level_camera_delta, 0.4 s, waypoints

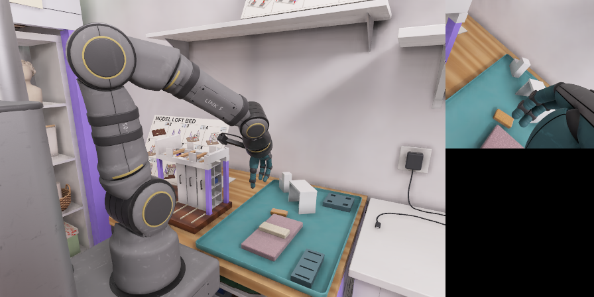R 92 275 689, -10 99 9, 57 -1 82, 44, tips 13 11 104, 20 68 105, 6 68 105. Base. Camera 438, 0 26 97, 100 2 0

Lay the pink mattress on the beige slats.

R544598474500502501499t500500500i500500500
